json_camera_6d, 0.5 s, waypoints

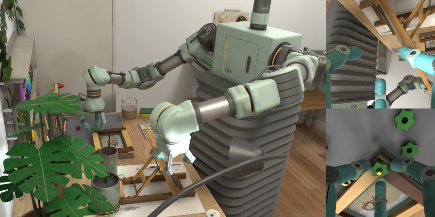R -303 82 1476, -6 91 41, 89 -14 44, 34, tips 0 -25 146, 22 12 147, -22 12 147. L 36 128 994, 9 41 91, -93 37 -8, 61, tips 0 39 147, 33 -19 146, -33 -19 146. Base. Camera 763, 6 -91 -42
{"right": {"position": [-0.303, 0.082, 1.476], "rotation": [-0.459, -0.394, 0.797, 0.886, -0.138, 0.442], "gripper": 0.034, "thumb": [0.000, -0.025, 0.146], "index": [0.022, 0.012, 0.147], "middle": [-0.022, 0.012, 0.147]}, "left": {"position": [0.036, 0.128, 0.994], "rotation": [0.366, 0.834, -0.413, -0.927, 0.368, -0.078], "gripper": 0.061, "thumb": [0.000, 0.039, 0.147], "index": [0.033, -0.019, 0.146], "middle": [-0.033, -0.019, 0.146]}, "base": [0.000, 0.000, 0.000]}

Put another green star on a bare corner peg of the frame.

{"right": {"position": [-0.310, 0.062, 1.483], "rotation": [-0.204, -0.416, 0.886, 0.977, -0.028, 0.212], "gripper": 0.035, "thumb": [0.000, -0.026, 0.147], "index": [0.022, 0.013, 0.146], "middle": [-0.023, 0.013, 0.147]}, "left": {"position": [0.036, 0.128, 0.994], "rotation": [0.365, 0.834, -0.413, -0.927, 0.367, -0.078], "gripper": 0.061, "thumb": [0.000, 0.039, 0.147], "index": [0.033, -0.019, 0.146], "middle": [-0.034, -0.020, 0.146]}, "base": [0.000, 0.000, 0.000]}
